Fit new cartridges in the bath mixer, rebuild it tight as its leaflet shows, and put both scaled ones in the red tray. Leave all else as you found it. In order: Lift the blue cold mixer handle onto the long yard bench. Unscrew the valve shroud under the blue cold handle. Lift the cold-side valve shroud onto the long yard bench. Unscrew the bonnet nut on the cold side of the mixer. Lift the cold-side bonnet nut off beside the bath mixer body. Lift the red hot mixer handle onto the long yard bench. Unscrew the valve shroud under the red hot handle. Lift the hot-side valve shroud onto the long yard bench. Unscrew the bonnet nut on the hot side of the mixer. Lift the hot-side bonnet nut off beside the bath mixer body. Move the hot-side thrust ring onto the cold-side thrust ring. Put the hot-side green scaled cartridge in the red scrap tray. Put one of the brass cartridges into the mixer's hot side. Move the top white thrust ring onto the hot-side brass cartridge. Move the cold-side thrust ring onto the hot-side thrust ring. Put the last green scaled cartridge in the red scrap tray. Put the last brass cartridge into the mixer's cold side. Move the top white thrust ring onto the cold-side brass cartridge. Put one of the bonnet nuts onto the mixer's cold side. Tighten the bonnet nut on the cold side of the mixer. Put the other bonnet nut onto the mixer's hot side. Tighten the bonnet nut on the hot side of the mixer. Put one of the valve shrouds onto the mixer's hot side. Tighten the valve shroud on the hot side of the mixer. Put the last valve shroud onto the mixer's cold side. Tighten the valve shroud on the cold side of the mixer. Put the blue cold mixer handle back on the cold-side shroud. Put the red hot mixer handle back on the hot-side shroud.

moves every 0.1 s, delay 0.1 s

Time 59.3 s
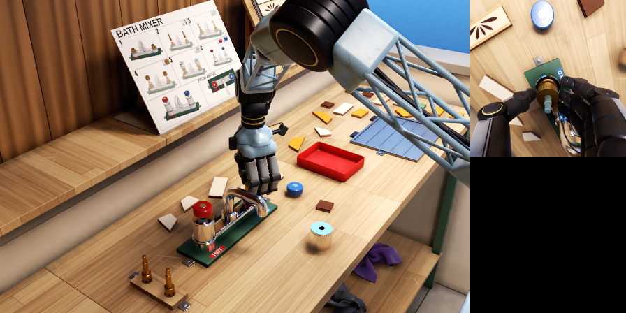C529 R515683540500600500532500405038t500469676i530529678m500530678r470528678e534552444

Rt500499500i500496500m500500499r500496500
R501500500t500505499i500499500m500495499r500499500
Rt500514496i500495499m500491498r500495499
R500500500500493500500t500521493i500492497m500488497r500492497
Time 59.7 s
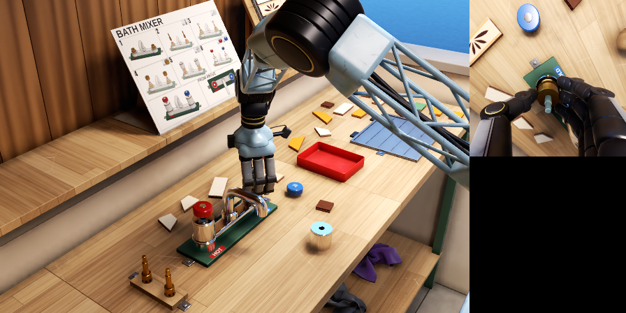C529 R515683540500600500526500403036t500470676i530526678m500530678r470526678e534553443

R500500500500475500500t500518494i500493498r500494498
R501499499500460500500i500495499m500486497r500495499
R501499499500452500500t500513496i500499500m500486497r500499500
R501499499500450500500t500511497i500501501m500487498r500501501
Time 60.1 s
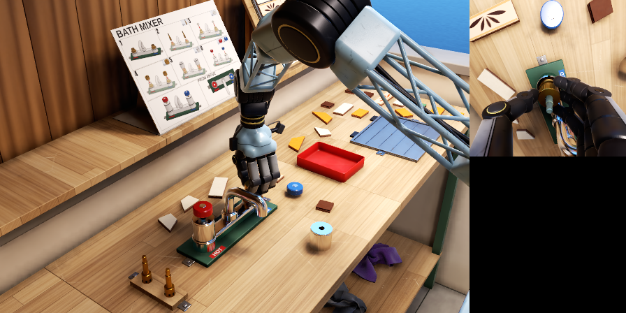C529 R514684541500600500561500421034t500473675i530518676m500530678r470518676e536550446

R501499499500450500500t500509497i500502501m500489498
R501499499501450500500t500508498i500503501m500490498r500502501
R502499500501450500500t500507498m500491498r500502501
R502499500500449500500t500506498i500503500r500503500
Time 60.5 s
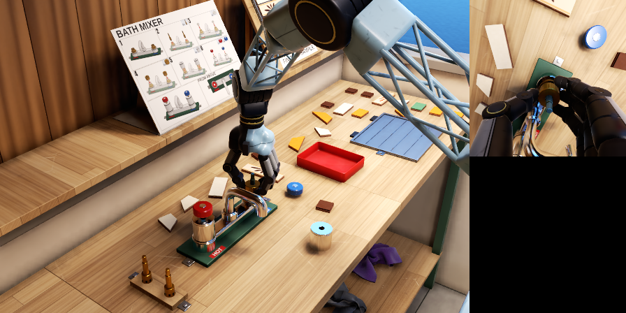C529 R514683540500600500599500489035t500472676i530520677m500530679r470520677e545544453

R501499500500449500500t500506498r500502500
R501499501500450501500r500502500
R501499501500449501500t500508498
R501499501500448500500t500509497i500499500m500490497r500499500
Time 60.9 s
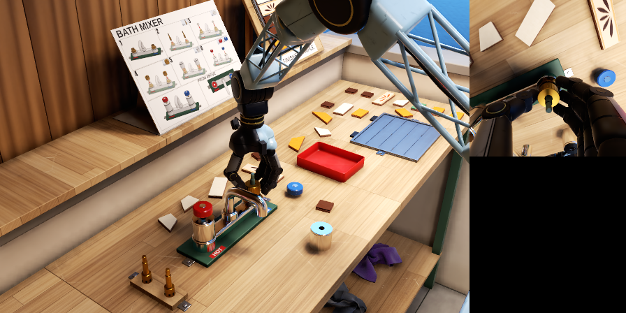C529 R515683540500600500587500550035t500471676i530522676m500530679r470522677e551541457

R501499501500448500500t500510497
R500499502500448500500t500511497i500498500
R500499502500448501500
R500499502500448501500t500510497m500491498
